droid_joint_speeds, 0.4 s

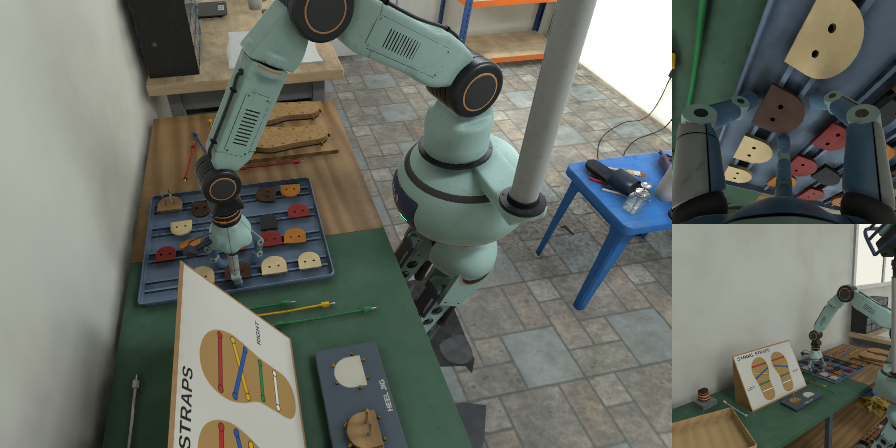R joints -10 48 98 -1 29 104, 505 90 20, 0 0 -100, -5 -100 0, 66, tips 0 -41 146, 35 20 147, -36 20 146. Torso joints 311. Base. Camera 460 800 797, -18 -70 -69, -97 24 0

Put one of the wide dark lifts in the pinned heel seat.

[0.00, 0.00, 0.00, 0.00, 0.00, 0.00, 0.64, 0.000, 0.013, 0.000, -0.012, -0.009, 0.000, 0.012, -0.006, 0.000, 0.000, 0.000, 0.000, 0.000]
